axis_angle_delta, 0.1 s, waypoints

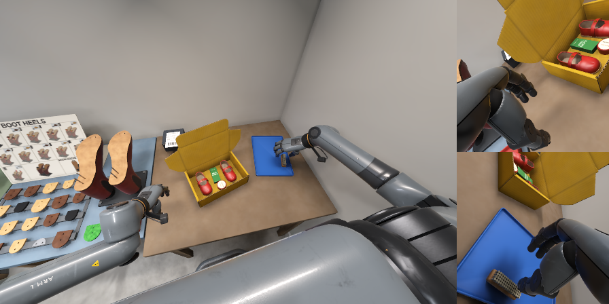R 488 -435 97, 26 -12 -96, 43 90 0, 46, tips 17 15 124, 26 78 125, 6 78 125, -15 78 122. L 391 155 138, 0 1 -100, -98 21 0, 62, tips 17 -8 123, 27 -86 124, 6 -86 125, -16 -87 121. Base. Head -17 52. Camera 122 -23 713, 59 -18 -78, -30 -95 0

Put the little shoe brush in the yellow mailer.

right position: 0.5 -2.5 -0.3; rotation: -0.22 -0.23 -0.95 3.4; gripper: 4.6; thumb: 0.0 0.0 0.0; index: 0.0 0.0 0.0; middle: 0.0 0.0 0.0; ring: 0.0 0.0 0.0
left position: 0.0 0.0 0.0; gripper: 6.1; thumb: 0.0 0.0 0.0; index: 0.0 0.0 0.0; middle: 0.0 0.0 0.0; ring: 0.0 0.0 0.0
base: 0.0 0.0 0.0
head: 0.2 -0.1
